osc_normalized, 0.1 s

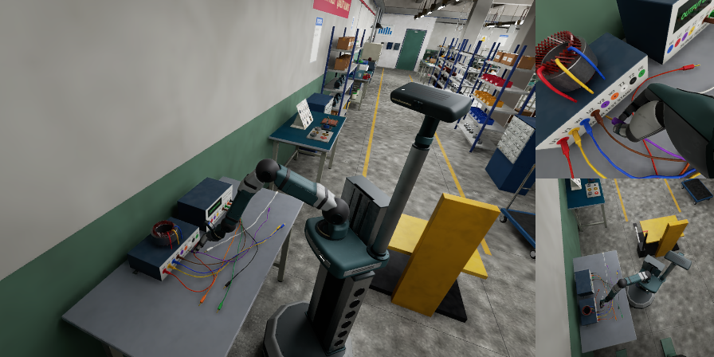R 628 -264 87, 75 28 -60, -8 -86 -50, 1, tips 16 36 124, 16 59 125, 7 45 63. Base. Camera 698 741 1108, -33 -79 -51, -94 34 8

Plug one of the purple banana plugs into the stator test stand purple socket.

[0.023, -0.015, -0.037, 0.094, -0.012, -0.125, 1.00, 0.000, 0.000, 0.000, 0.004, -0.006, -0.001, 0.000, 0.000, 0.000, 0.000, 0.000, 0.000]
